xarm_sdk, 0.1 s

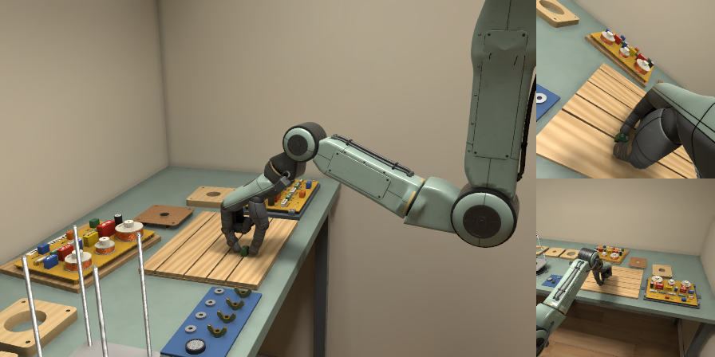R 519 7 34, 0 0 -100, 100 5 0, 7, tips 19 38 149, 21 74 150, 8 52 89, -13 49 80. Camera 57 906 503, 39 -87 -30, -91 -41 -1
arm.set_servo_cartesian([519.1, 6.6, 33.7, 179.9, 0.0, 92.6])
arm.set_gripper_position(49)
arm.move_thumb(19.3, 37.5, 148.7)
arm.move_index(20.9, 74.4, 150.5)
arm.move_middle(8.2, 52.2, 89.2)
arm.move_ring(-13.3, 48.6, 79.6)

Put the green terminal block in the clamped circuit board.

arm.set_servo_cartesian([519.1, 6.6, 33.9, 179.9, 0.0, 92.6])
arm.set_gripper_position(3)
arm.move_thumb(19.2, 42.0, 148.7)
arm.move_index(21.4, 68.9, 150.5)
arm.move_middle(8.2, 52.1, 89.3)
arm.move_ring(-13.2, 48.6, 79.7)
